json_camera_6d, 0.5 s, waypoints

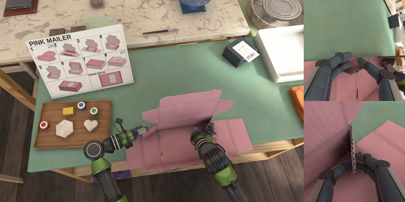R 243 129 979, 37 -22 90, 87 44 -24, 0, tips 0 -5 144, 12 8 146, -12 9 145. L -37 125 954, 56 -18 81, 74 -32 -59, 12, tips 0 15 146, 12 -14 147, -12 -14 147. Base. Camera 1828, -3 -44 -90
{"right": {"position": [0.243, 0.129, 0.979], "rotation": [0.341, -0.871, -0.354, 0.866, 0.437, -0.242], "gripper": 0.000, "thumb": [0.000, -0.005, 0.144], "index": [0.012, 0.008, 0.146], "middle": [-0.012, 0.009, 0.145]}, "left": {"position": [-0.037, 0.125, 0.954], "rotation": [-0.366, -0.929, 0.048, 0.742, -0.323, -0.587], "gripper": 0.012, "thumb": [0.000, 0.015, 0.146], "index": [0.012, -0.014, 0.147], "middle": [-0.012, -0.014, 0.147]}, "base": [0.000, 0.000, 0.000]}

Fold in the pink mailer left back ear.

{"right": {"position": [0.241, 0.140, 0.996], "rotation": [0.351, -0.878, -0.327, 0.867, 0.436, -0.241], "gripper": 0.000, "thumb": [0.000, 0.023, 0.126], "index": [0.012, -0.015, 0.134], "middle": [-0.012, -0.017, 0.133]}, "left": {"position": [-0.027, 0.154, 0.946], "rotation": [-0.185, -0.934, -0.305, 0.919, -0.055, -0.390], "gripper": 0.011, "thumb": [0.000, 0.015, 0.146], "index": [0.012, -0.014, 0.147], "middle": [-0.012, -0.014, 0.147]}, "base": [0.000, 0.000, 0.000]}
